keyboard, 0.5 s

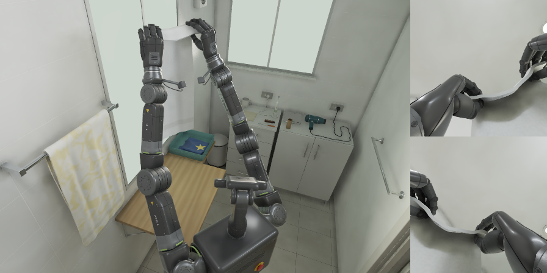R -55 211 1005, -74 -40 54, 24 -91 -35, 0, tips 17 47 122, 21 60 126, 4 57 125, -13 52 122, -28 55 109. L -174 211 920, -26 -41 88, -25 91 35, 0, tips 16 -45 122, 22 -57 125, 4 -55 124, -12 -52 122, -28 -54 109. Base. Camera 1356, 2 58 81, 100 -3 0

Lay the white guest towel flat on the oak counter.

L> thumb 0 -1 0 B 17 17 -17.2
